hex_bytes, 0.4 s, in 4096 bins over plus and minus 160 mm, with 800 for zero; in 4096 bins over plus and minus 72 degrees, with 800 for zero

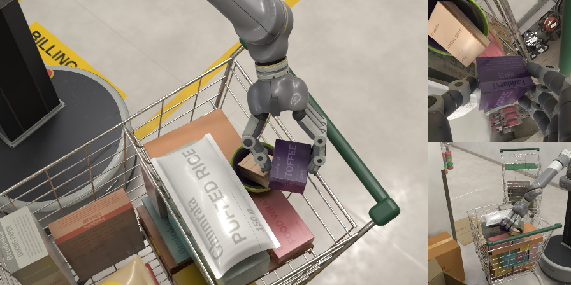R 141 1028 544, 21 80 -56, 96 -27 -1, 69, tips 0 -47 176, 30 45 178, 0 45 178, -30 44 178. Camera 2085, 0 87 49, 100 0 0

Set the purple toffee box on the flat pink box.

6D6841A1F87A7C58ACA4D800800800800800800800800800800800800
